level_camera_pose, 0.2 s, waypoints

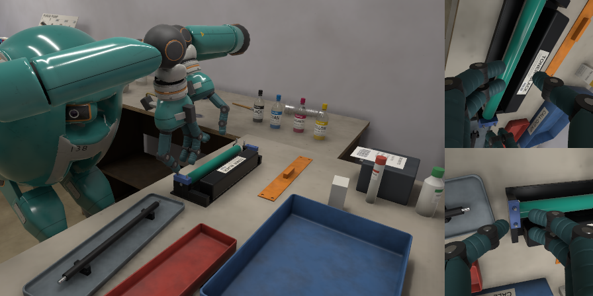R -69 293 614, 11 98 15, 52 -19 83, 21, tips 0 -19 145, 12 18 146, -12 18 146. L -9 279 758, 41 88 -26, 88 -45 -13, 29, tips 0 24 146, 12 -22 147, -12 -23 147. Camera 379, 2 39 92, 100 -5 0
R483573404511598515552481583021t500500500i500500500m500500500 L498570440541588474588455487029t500500500i500500500m500500500

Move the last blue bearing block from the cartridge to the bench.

L492573432547583470576444467030i500499500
